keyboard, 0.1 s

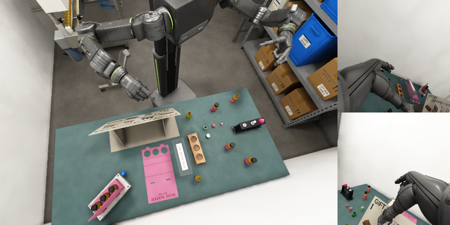R -74 513 285, 65 75 -10, 42 -47 -78, 60, tips 13 -11 103, 13 88 104, 5 36 62, -8 33 56, -17 32 50. L 412 492 462, -87 27 -41, -44 -5 90, 81, tips 13 11 103, 20 -89 104, 5 -89 105, -8 -34 56, -18 -32 50. Base. Camera 853, -1 93 38, 100 1 0

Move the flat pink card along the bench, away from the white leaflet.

B -5 -28 0.7
